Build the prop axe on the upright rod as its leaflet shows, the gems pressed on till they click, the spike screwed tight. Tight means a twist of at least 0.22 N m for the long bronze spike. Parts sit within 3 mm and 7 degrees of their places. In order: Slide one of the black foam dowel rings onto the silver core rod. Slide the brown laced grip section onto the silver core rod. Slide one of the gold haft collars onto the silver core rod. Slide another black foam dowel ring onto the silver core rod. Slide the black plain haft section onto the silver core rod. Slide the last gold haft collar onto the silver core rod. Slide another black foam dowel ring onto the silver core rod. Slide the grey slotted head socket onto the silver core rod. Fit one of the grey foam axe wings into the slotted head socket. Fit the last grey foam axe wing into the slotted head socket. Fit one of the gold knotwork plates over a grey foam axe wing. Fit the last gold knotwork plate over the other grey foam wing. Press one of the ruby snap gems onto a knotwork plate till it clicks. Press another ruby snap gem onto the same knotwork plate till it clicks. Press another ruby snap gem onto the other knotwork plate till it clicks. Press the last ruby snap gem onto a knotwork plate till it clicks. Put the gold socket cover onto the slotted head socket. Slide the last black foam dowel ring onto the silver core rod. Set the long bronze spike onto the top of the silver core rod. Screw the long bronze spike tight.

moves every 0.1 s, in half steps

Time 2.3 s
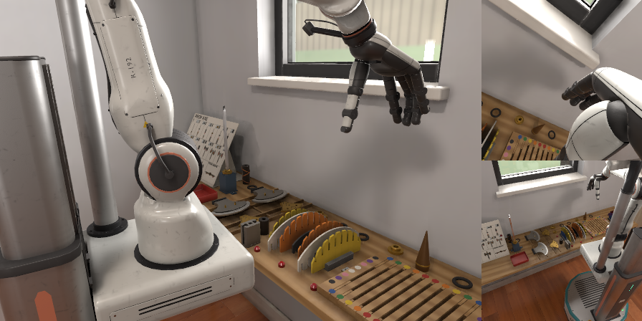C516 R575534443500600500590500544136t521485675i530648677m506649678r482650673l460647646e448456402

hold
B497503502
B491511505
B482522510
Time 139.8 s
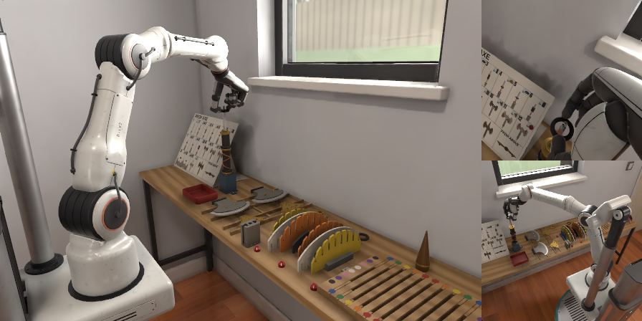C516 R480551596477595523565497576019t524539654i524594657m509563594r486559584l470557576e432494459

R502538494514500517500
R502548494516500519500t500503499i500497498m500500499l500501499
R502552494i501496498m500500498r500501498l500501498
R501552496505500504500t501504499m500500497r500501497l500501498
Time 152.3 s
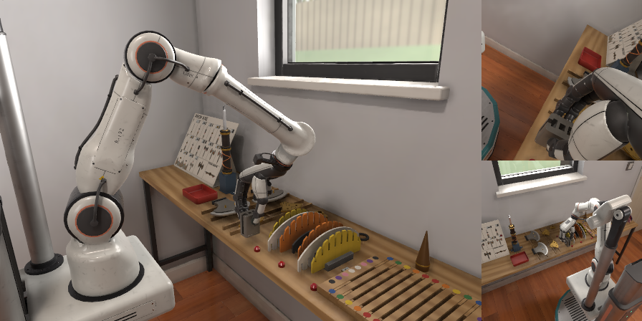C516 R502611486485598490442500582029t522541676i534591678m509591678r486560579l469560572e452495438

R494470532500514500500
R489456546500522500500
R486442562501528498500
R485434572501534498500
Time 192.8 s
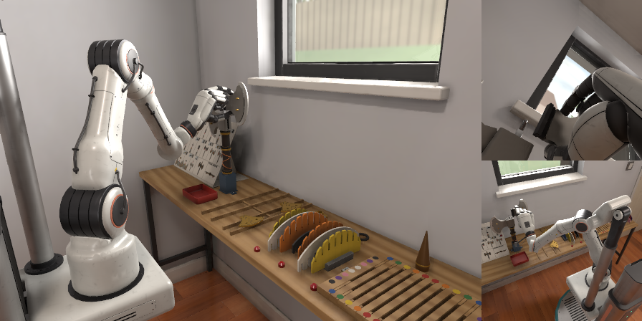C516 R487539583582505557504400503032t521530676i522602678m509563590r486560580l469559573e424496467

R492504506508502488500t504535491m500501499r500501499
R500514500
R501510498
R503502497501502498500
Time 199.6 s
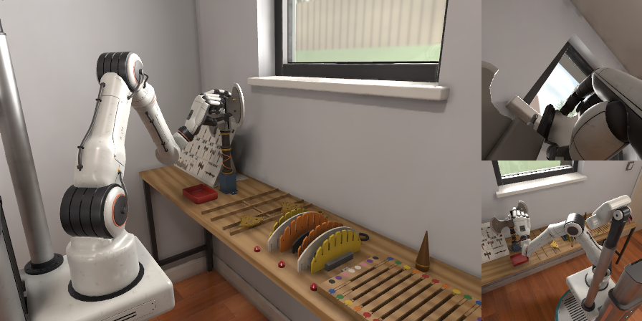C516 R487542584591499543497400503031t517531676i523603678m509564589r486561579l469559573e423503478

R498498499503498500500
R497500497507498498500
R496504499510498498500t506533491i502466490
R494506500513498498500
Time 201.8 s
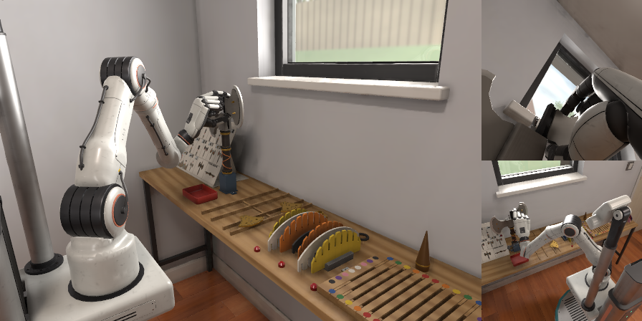C516 R486543585589494544496400494031t519531676i522603678m509564589r486561579l469559573e423506481

hold
hold
R500498497498502499500
R501498496494504500500
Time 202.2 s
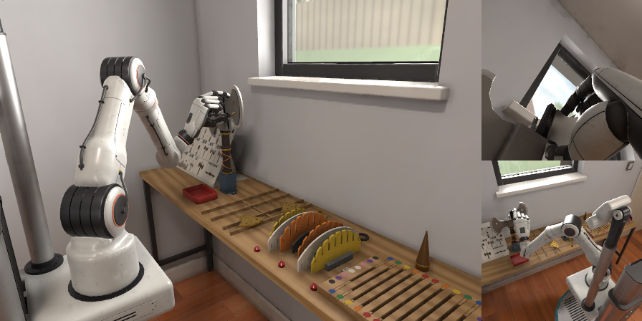C516 R486543584590494543496400495031t519531676i521603678m509564589r486561579l469559573e423506481

R500502497
R500508497496502502500
R500512497
R500514497
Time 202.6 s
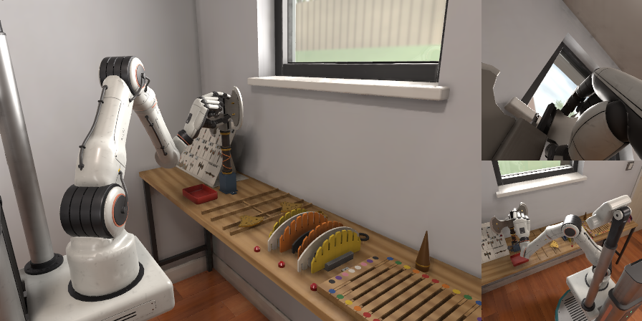C516 R486544584591496542497400497031t520532676i521604678m509564589r486561579l469559573e423506481

hold
R501510498
Rt501529493
hold
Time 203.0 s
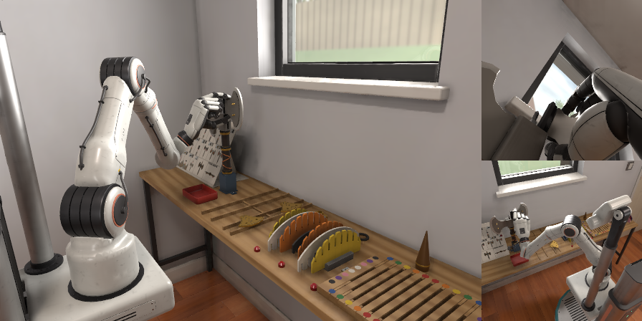C516 R486545584591496542497400497030t522534676i520606678m509564589r486561579l469559573e423506482

R501506498
R501500498
R500494497
R500488497
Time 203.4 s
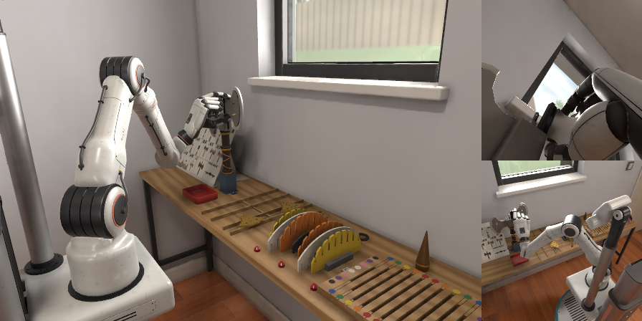C516 R486544584591496542497400498031t521532676i521604678m509564589r486561579l469559573e423506481

R500484497
R500488497t501532491
hold
hold
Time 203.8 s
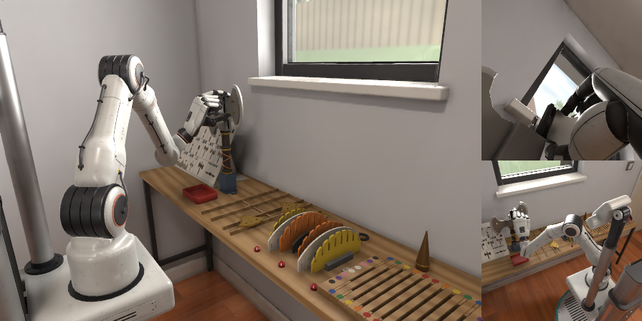C516 R486543584591496542497400498031t520531677i521603678m509564589r486561579l469559573e423505480

R500494494498498499500
R501490493495496496500
R501488493497496495500
R501490493497496495500
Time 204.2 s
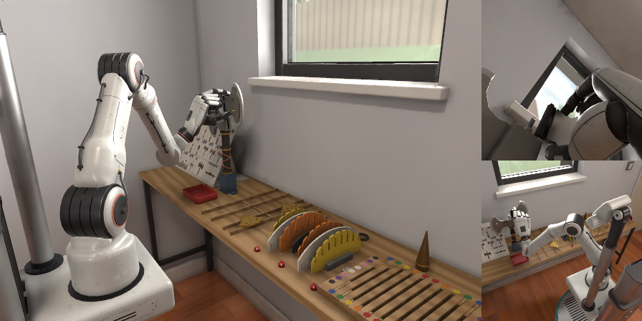C516 R486541584589495545494400500031t519531677i521603678m509564589r486561579l469559573e423504478

R501492493
hold
hold
Rt504532491
hold
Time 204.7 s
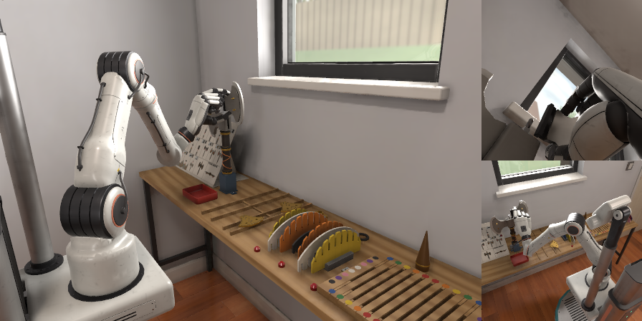C516 R486540583589494545493400501031t519531677i521603678m509564589r486561579l469559573e424503477

R500500500500500503500
R500504503500500506500
R503508505502500507500
R503510505502500507500
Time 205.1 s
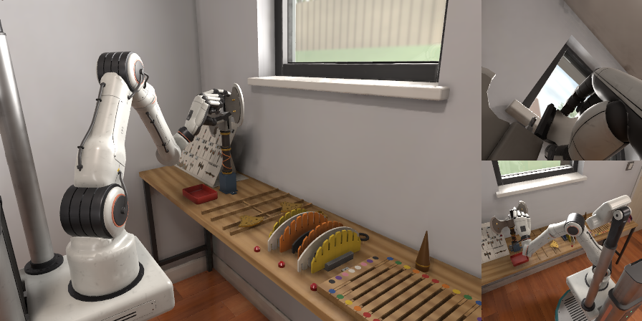C516 R486542584589497545497400500031t520531676i521603678m509564589r486561579l469559573e423503478

R503510503
R501510498
R501510496
R500508497
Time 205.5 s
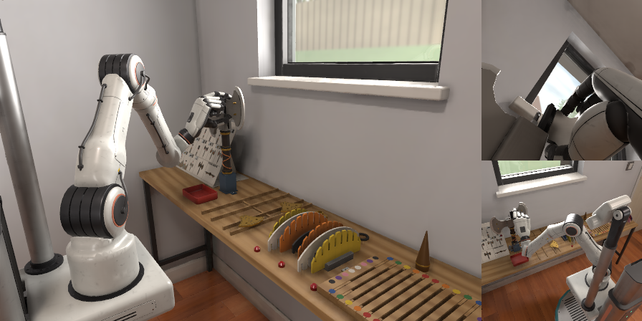C516 R487545585589499545498400500031t520531676i521603678m509564589r486561579l469559573e423504479

R500504497
hold
hold
R500502497
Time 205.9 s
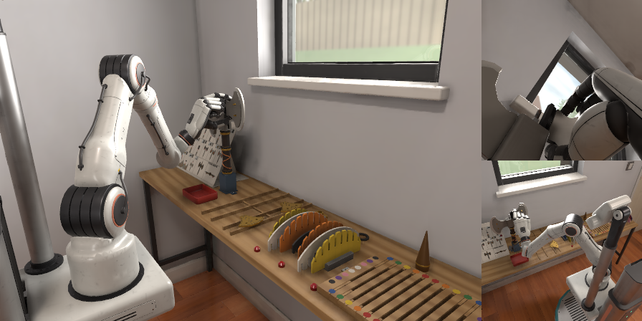C516 R487545585589499545498400500031t520531676i521603678m509564589r486561579l469559573e423505480

R500506497
R500508497
R500508497
hold
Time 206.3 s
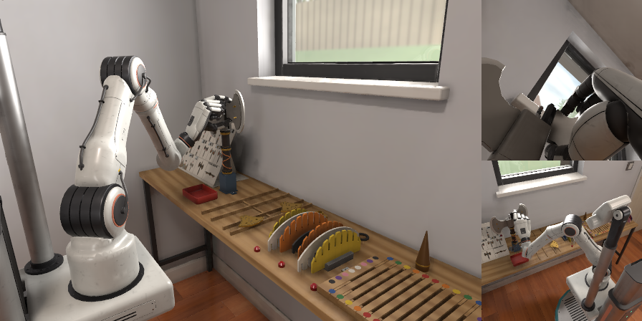C516 R487548585589499545498400500031t520531676i521603678m509564589r486561579l469559573e424506481

hold
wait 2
R500506497
R500516497
R500530497
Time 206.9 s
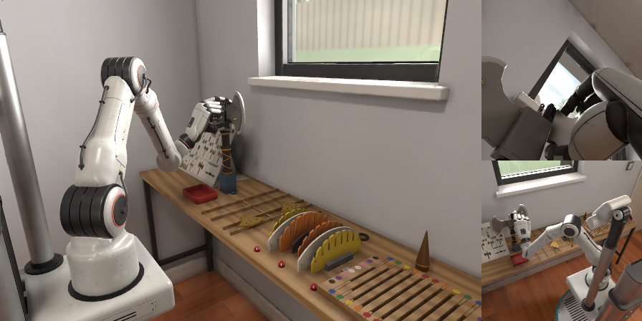C516 R487549585589499545498400500031t520531676i521603678m509564589r486561579l469559573e424507482

R501540498
R500536500
R501528498
R500518497
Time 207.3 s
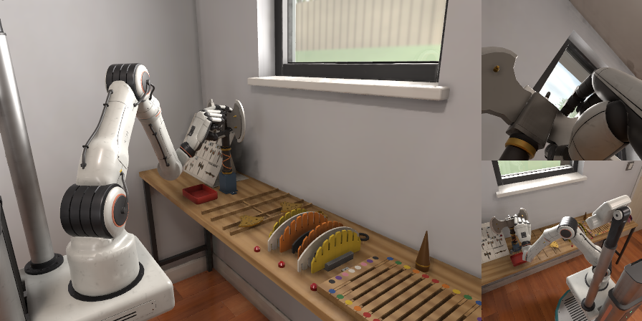C516 R487557585589498545498400500031t520531676i521603678m509564589r486561579l469559573e424511487

R500514497
R500506497
hold
hold
hold
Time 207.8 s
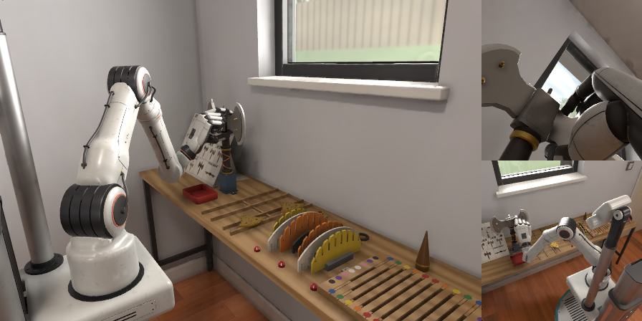C516 R487559585589498545498400500031t520531676i521603678m509564589r486561579l469559573e425512488

Rt501517497i502482497
Rt499500500i500499500
Rt500499500i500501500
Rt500499500i500501500
Rt500498500i500501500
Rt500497500i500501500
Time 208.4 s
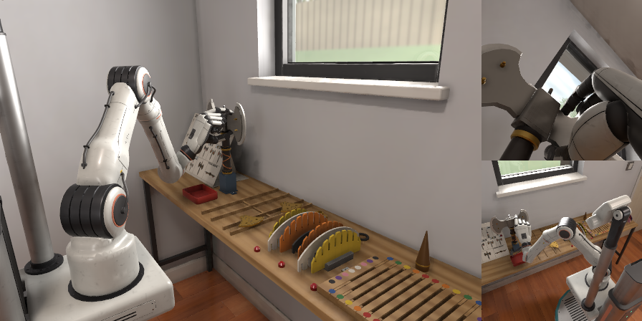C516 R487560585589499545498400500036t520529677i521607678m509564589r486561579l469559573e425512488

Rt501491500i501507500m500498506r500498505l500499502
Rt501491500i501510500m500497510l501497508
Ri501505500m500498511r500496506l500499506
Ri500499500m500500509r500498507l500499503
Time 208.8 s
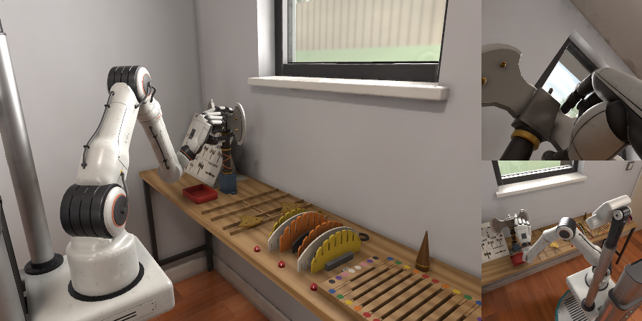C516 R487560585589499545498400500047t521520677i522615678m509561600r486557586l469557579e425512488

R495498496m500500506r500499506l500500502
R489498491r500501505l501500502
R480498483m500500502r500500503l501500502
R470498474r500500503l501500502
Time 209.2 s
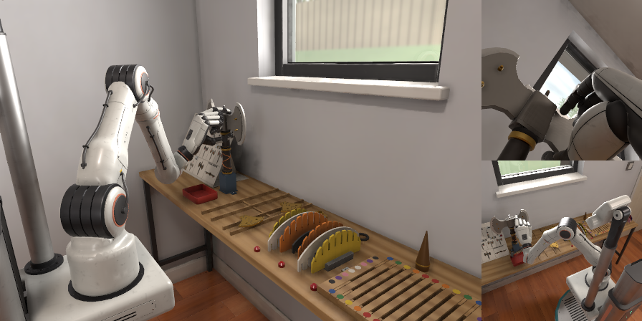C516 R484560583589499545498400500047t521519677i521613678m509561605r486557592l469557582e423511487

R461496472l500500502
R460496470l500499502
R465498473
R477498480l501499501
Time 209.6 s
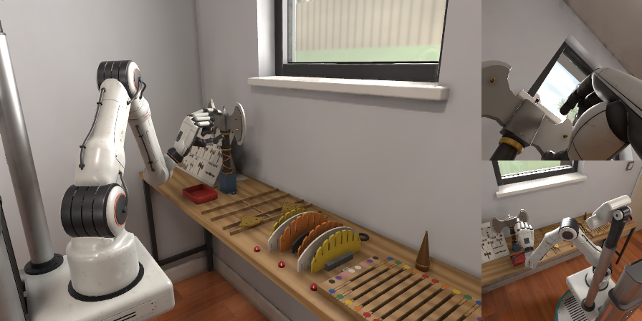C516 R475560577589499546498400500047t521519677i521613678m509562605r486557594l469556584e419508485

R488498490
hold
R498498499
hold
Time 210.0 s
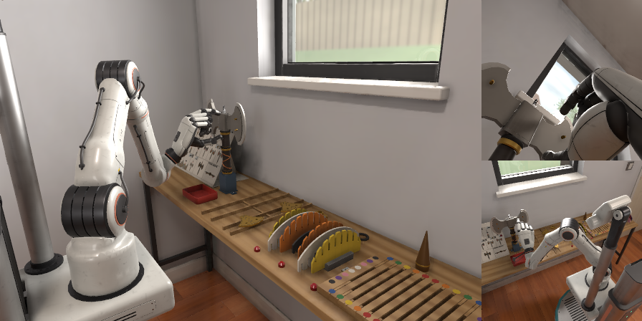C516 R474560576589499545498400500047t521519677i521613678m509562605r486557594l470555584e418508484

R500498497
R502498494502502501500t500501500i500499500
R509498489502502504500t501509499i501492499m500500498r500500498l500500499
R517500483505504510500t500503500i500498500m500501500r500500499l500500501
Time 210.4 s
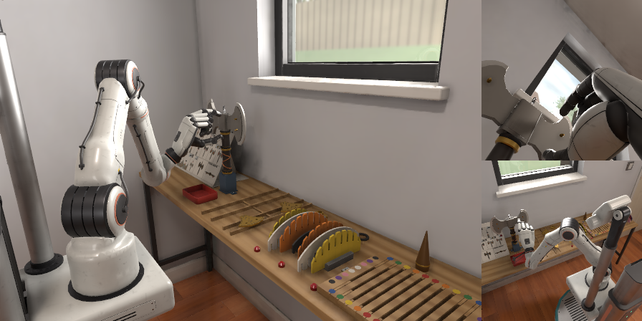C516 R476560575590500544501400499039t522524676i522608678m509562604r486557593l470555584e418508484

R528500474507506517500t500506500i500494500m500500499l501500500
R537500463510510522500t500499500i500501500m500500501r500500501l501500501
R546500453511512528500t500499500i500501500
R552504449512512532500
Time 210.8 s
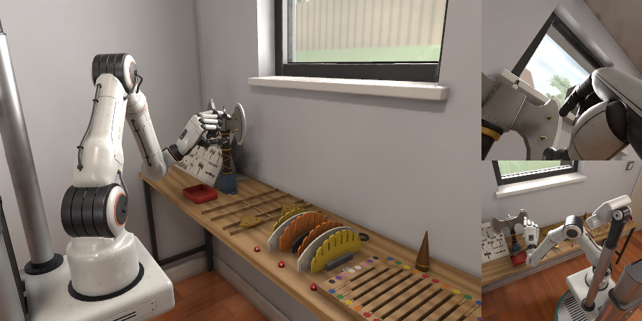C516 R483561568591511539515402492039t521524676i522608678m509562605r486557594l470555585e419504479

R553504448514514533500
R550510448512516532500
R549514450514514530500
R547518451515514532500
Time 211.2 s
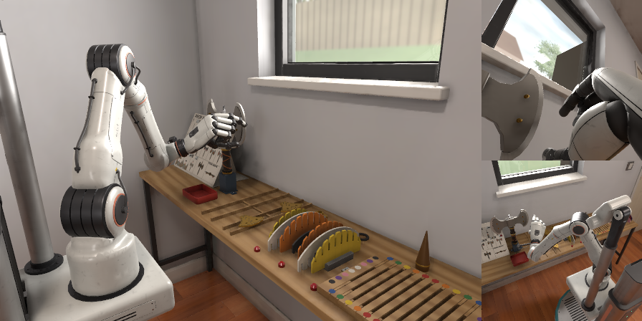C516 R496565555590531532539411477040t521524676i522609678m509562605r486557594l470555585e420499471

R545520451515516532500
R545526451515516532500
R542528454515514532500
R544530456515516532500
